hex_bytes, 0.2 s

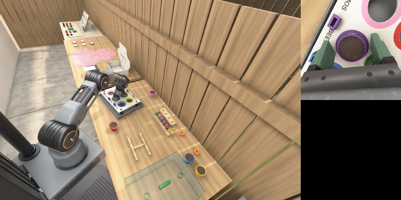R -244 811 915, -43 90 4, 8 0 100, 72. Base. Camera 1691, 4 67 74, 100 -6 0

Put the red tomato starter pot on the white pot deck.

85C7F672C8008008003BF800800800
